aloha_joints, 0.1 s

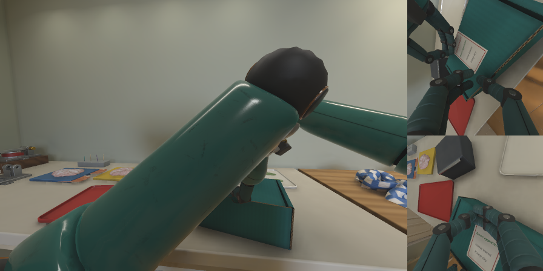R joints 67 24 -24 67 64 -80 114, 625 -31 110, 25 55 -80, 25 -83 -49, 0, tips 0 -5 145, 12 4 146, -12 3 145. L joints 54 -3 -36 100 -11 -113 64, 503 -27 116, 65 13 -75, -70 -29 -66, 4, tips 0 11 145, 12 -10 146, -12 -10 146. Torso joints 484. Base. Camera 200 8 255, 99 9 -9, 9 -100 0
[0.942, -0.051, -0.625, 1.740, -0.185, -1.981, 1.109, 0.03, 0.000, 0.011, 0.145, 0.012, -0.010, 0.146, -0.012, -0.010, 0.146, 1.162, 0.411, -0.427, 1.165, 1.121, -1.399, 1.985, 0.00, 0.000, -0.005, 0.145, 0.012, 0.004, 0.146, -0.012, 0.003, 0.145, 0.484, 0.000, 0.000, 0.000]

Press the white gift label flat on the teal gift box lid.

[0.891, 0.068, -0.590, 1.915, -0.041, -1.917, 0.914, 0.24, 0.000, 0.024, 0.145, 0.012, -0.023, 0.146, -0.012, -0.023, 0.146, 1.161, 0.410, -0.427, 1.161, 1.121, -1.397, 1.982, 0.00, 0.000, -0.002, 0.144, 0.012, 0.002, 0.146, -0.012, 0.003, 0.146, 0.484, 0.000, 0.000, 0.000]
